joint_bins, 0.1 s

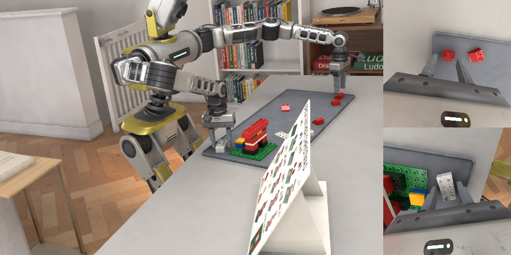R joints 99 25 -119 122 -96 64 -18, 318 -71 25, 0 0 -100, -91 -41 0, 46. L joints 91 55 -111 42 106 -77 -18, 502 550 53, 0 0 -100, -4 -100 0, 46. Torso joints 351. Base. Camera 1234 -1235 717, -62 69 -38, 77 62 -13

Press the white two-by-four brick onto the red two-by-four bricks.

128 128 128 128 128 128 128 108 128 128 128 128 128 128 128 108 128 128 128 128
